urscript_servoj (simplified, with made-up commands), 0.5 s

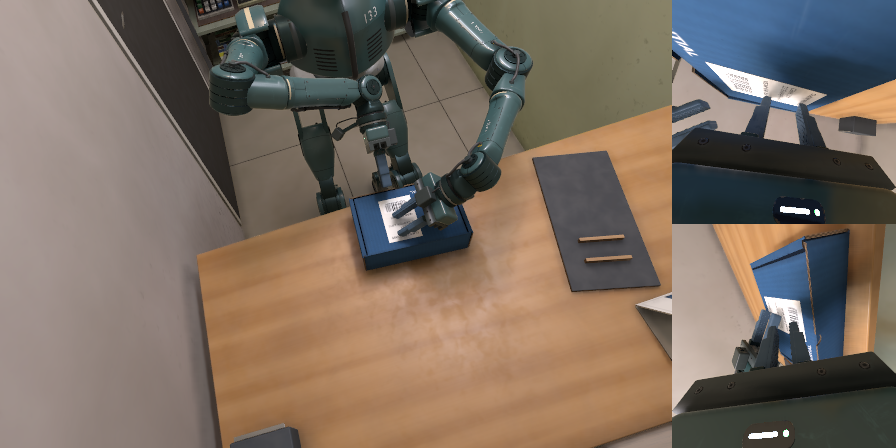R joints 117 14 -114 121 -128 85 30, 476 -27 123, 82 -6 -57, -57 6 -82, 16. L joints 84 19 -81 60 -55 66 -62, 575 -25 96, -7 -76 -65, 100 -8 -1, 36. Torso joints 266. Base. Camera 1026 -187 971, -49 2 -87, 27 95 -13
right: servoj([2.0404, 0.2376, -1.9820, 2.1154, -2.2290, 1.4768, 0.5204])
right: rq_move(217)
left: servoj([1.4726, 0.3340, -1.4149, 1.0508, -0.9656, 1.1580, -1.0883])
left: rq_move(172)
set_torso([0.266])
set_base([0.000, 0.000, 0.0000])

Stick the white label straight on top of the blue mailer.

right: servoj([2.1733, 0.5919, -2.0474, 2.2905, -2.2470, 1.3717, 0.3499])
left: servoj([1.4612, 0.3993, -1.4273, 1.1928, -0.9885, 1.1025, -1.0302])
